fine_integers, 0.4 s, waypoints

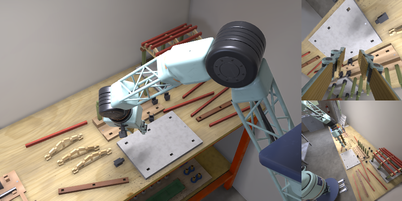R 673 215 189, 16 -40 -90, 73 66 -17, 38. Base. Camera -61 730 1379, 52 -41 -75, -60 -80 3
67273,21536,18907,10933,25719,-4547,3756,0,0,0

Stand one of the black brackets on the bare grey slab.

68216,27269,13520,14982,21415,-6233,3754,3,0,0
